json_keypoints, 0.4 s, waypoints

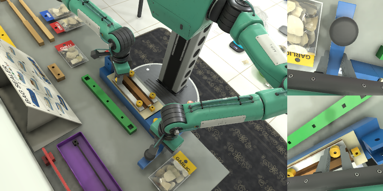R 506 57 91, 0 0 -100, -45 -89 0, 23. L 584 368 49, -1 0 -100, -4 -100 0, 27. Base. Camera 966 497 854, -50 -33 -80, -68 72 13
{"right": {"points": [506.2, 56.7, 210.9, 516.0, 76.1, 90.9, 496.6, 37.7, 90.8]}, "left": {"points": [585.6, 368.4, 169.2, 583.6, 344.5, 49.2, 585.3, 391.8, 49.1]}, "base": [0.0, 0.0, 0.000]}

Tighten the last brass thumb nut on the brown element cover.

{"right": {"points": [507.1, 57.0, 212.2, 516.9, 59.1, 92.2, 497.4, 54.8, 92.2]}, "left": {"points": [584.8, 368.0, 170.5, 583.6, 358.1, 50.5, 584.6, 378.4, 50.6]}, "base": [-0.3, 0.0, 0.000]}
